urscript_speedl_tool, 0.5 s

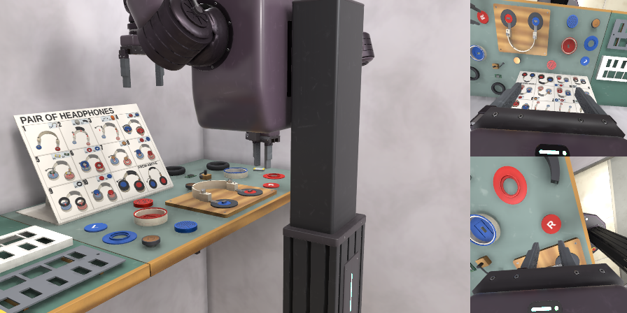R 83 296 1372, 0 100 0, 63 0 -78, 38. L -246 33 1209, 0 100 0, -56 0 -83, 110. Base. Camera 375, 0 20 98, 100 1 0

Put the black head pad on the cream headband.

speedl(in_tool([0.095, 0.009, 0.008, 0.00, 0.00, 1.95]), a=5) # right
rq_move(167) # right
speedl(in_tool([0.000, 0.000, 0.000, 0.00, 0.00, 0.00]), a=5) # left
rq_move(0) # left
set_base([0.000, 0.000, 0.000])
